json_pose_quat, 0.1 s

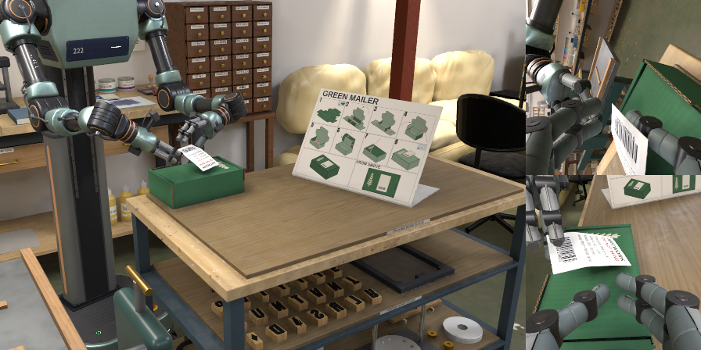R 602 -68 150, 15 80 -58, 98 -19 0, 5, tips 0 -12 145, 12 11 146, -12 10 146. L 539 15 157, 8 -94 -33, -22 30 -93, 22, tips 0 20 145, 12 -19 147, -12 -19 146. Base. Camera 1840 -988 636, -66 68 -33, 72 70 0
{"right": {"position": [0.602, -0.068, 0.150], "rotation": [0.294, -0.684, -0.566, -0.355], "gripper": 0.005, "thumb": [0.000, -0.012, 0.145], "index": [0.012, 0.011, 0.146], "middle": [-0.012, 0.010, 0.146]}, "left": {"position": [0.539, 0.015, 0.157], "rotation": [0.034, 0.113, -0.807, 0.579], "gripper": 0.022, "thumb": [0.000, 0.020, 0.145], "index": [0.012, -0.019, 0.147], "middle": [-0.012, -0.019, 0.146]}, "base": [0.000, 0.000, 0.000]}

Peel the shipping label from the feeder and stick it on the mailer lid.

{"right": {"gripper": 0.006, "index": [0.012, 0.011, 0.147], "middle": [-0.012, 0.011, 0.146]}, "left": {"position": [0.541, 0.015, 0.157], "rotation": [0.084, 0.043, -0.813, 0.574], "thumb": [0.000, 0.020, 0.146], "middle": [-0.012, -0.018, 0.146]}}
